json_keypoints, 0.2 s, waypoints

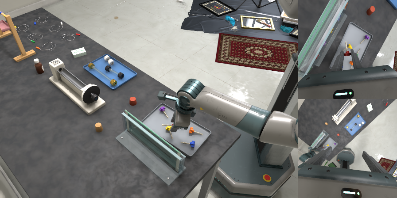R 675 49 583, 0 0 -100, 0 -100 0, 128. L 497 364 88, 17 -25 -95, 1 -97 26, 29. Camera 507 1005 888, 10 -69 -72, -99 -12 -1
{"right": {"points": [675.0, 48.9, 702.6, 674.6, 122.7, 582.5, 674.7, -25.3, 582.7]}, "left": {"points": [476.4, 394.6, 202.6, 497.0, 340.6, 94.6, 496.4, 387.7, 82.0]}}

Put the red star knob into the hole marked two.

{"right": {"points": [674.8, 48.8, 702.6, 674.6, 122.7, 582.5, 674.6, -25.3, 582.7]}, "left": {"points": [445.2, 409.8, 199.5, 485.8, 373.3, 92.1, 478.7, 390.8, 85.4]}}
